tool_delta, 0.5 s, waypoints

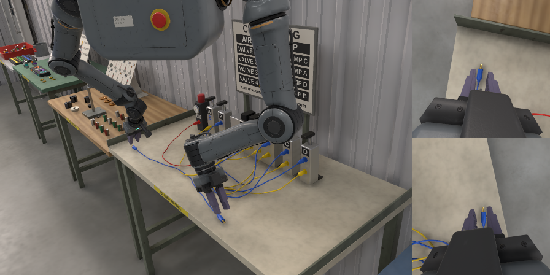R -20 720 954, 28 86 -42, -82 0 -57, 25. L -404 721 1514, -29 87 41, 81 0 58, 25. Base. Camera 774, -4 44 90, 100 9 0

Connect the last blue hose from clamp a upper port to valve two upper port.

R472499519492499514500 L487499526501500500500 B500500500
